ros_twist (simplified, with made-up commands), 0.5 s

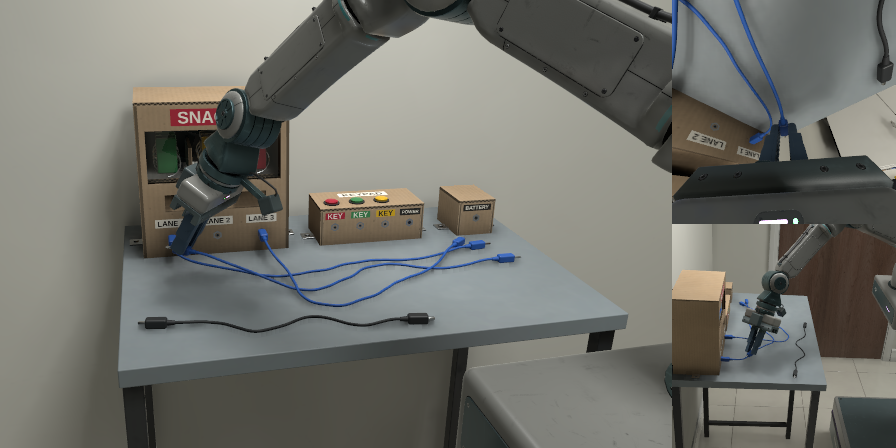R 679 419 61, 30 40 -87, -80 60 0, 12. Camera -286 460 441, 90 -26 -34, -26 -96 3

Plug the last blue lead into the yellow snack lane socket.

twist: {linear: {x: 0.046, y: -0.086, z: 0.003}, angular: {x: 0.00, y: -0.01, z: -1.17}}
gripper: {position: 0.000}
